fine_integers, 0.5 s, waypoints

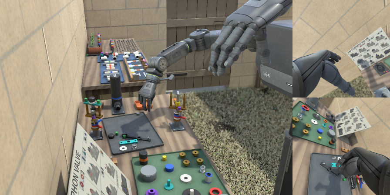R 509 -320 996, 7 -7 -99, 67 74 0, 1, tips 13 34 105, 20 46 106, 5 49 105, -8 34 53, -18 33 48. L 542 339 1389, 0 0 -100, -100 0 0, 81, tips 13 10 103, 18 -89 104, 3 -90 105, -11 -90 102, -24 -88 86. Base. Camera 814 705 1522, -25 -88 -40, -96 29 -3
50914,-31953,99621,10886,28448,-621,114,1260,3372,10451,2025,4590,10595,506,4901,10527,-835,3425,5284,-1781,3311,4786,54220,33894,138941,22200,-22208,-39,8060,1264,1033,10330,1774,-8902,10426,333,-8951,10525,-1054,-9012,10209,-2363,-8790,8573,0,0,0

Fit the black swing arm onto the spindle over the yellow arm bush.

51785,-31209,97416,20351,23460,-430,3029,1231,1844,10441,2025,6090,10495,504,6048,10506,-835,3425,5484,-1764,3287,4977,54218,33900,138934,22196,-22203,-29,8060,1264,1033,10331,1774,-8902,10426,333,-8951,10525,-1054,-9012,10209,-2363,-8790,8573,4,-9,1
